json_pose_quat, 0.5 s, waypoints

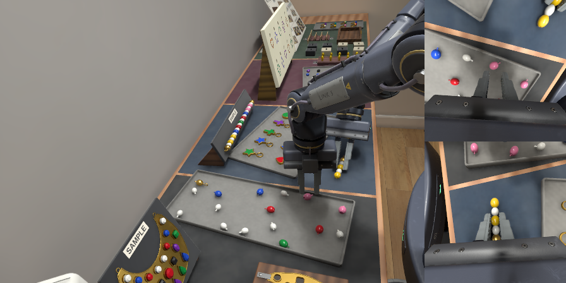R 350 -48 857, -2 57 -82, 100 5 0, 15. L 387 108 890, -2 1 -100, -94 -34 1, 22. Base. Camera 205 719 1440, 49 -69 -53, -85 -50 -14
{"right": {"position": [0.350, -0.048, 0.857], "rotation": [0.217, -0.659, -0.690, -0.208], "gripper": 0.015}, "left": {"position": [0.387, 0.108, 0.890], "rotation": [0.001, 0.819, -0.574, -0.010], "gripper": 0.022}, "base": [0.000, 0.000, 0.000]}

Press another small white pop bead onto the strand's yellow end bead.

{"right": {"position": [0.350, -0.047, 0.856], "gripper": 0.000}, "left": {"position": [0.427, 0.208, 0.887], "rotation": [-0.012, 0.888, -0.459, -0.028]}}
